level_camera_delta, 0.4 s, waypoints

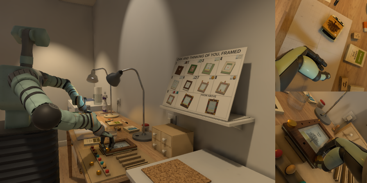R -170 398 924, 0 100 0, 80 0 60, 14, tips 10 25 104, 18 49 104, 4 53 105. L -357 333 1386, 88 42 23, 47 -85 -24, 13, tips 10 -16 105, 17 -43 105, 3 -42 105. Base. Camera 445, 0 9 100, 100 1 0

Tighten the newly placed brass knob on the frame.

R500499500500500500496t500499500i500501500m499501500 L500500500500500500499t500500500i500501500m500501500 B500500500
